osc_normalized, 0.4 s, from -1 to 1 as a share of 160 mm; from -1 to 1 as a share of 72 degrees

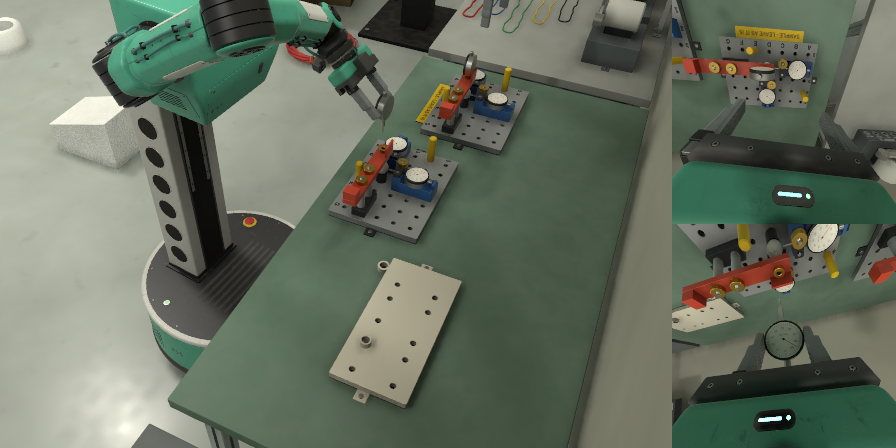R 484 50 236, 70 6 -72, -4 100 5, 55. L 551 502 273, 0 0 -100, 0 100 0, 110. Base. Camera 1019 -975 1028, -38 60 -71, 85 53 0

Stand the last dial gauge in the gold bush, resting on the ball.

[-0.018, 0.063, -0.228, -0.036, -0.013, 0.049, 0.20, 0.000, 0.000, 0.000, 0.000, 0.000, 0.000, -1.00, 0.000, 0.000, 0.000]
